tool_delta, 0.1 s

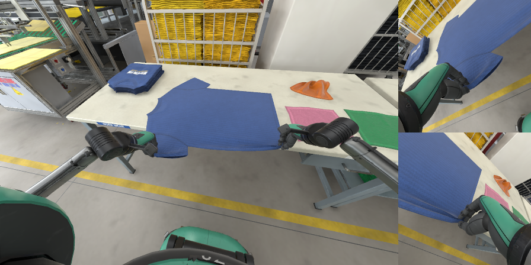R 330 447 317, 0 100 0, 20 0 98, 1, tips 16 36 124, 24 52 126, 5 52 125, -12 48 122, -28 88 110. L -193 441 282, 0 100 -1, -19 -1 -98, 0, tips 14 -42 125, 20 -55 126, 4 -52 125, -12 -47 122, -28 -88 110. Base. Head 12 41. Camera 1286, -2 75 66, 100 3 0

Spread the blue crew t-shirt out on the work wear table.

R500493500501500500499t503532485i495483492m500491495r500500500l500501500 L500507500500500500500t505466483i499520491m501509495r500500500l500499500 B500500500 E500500
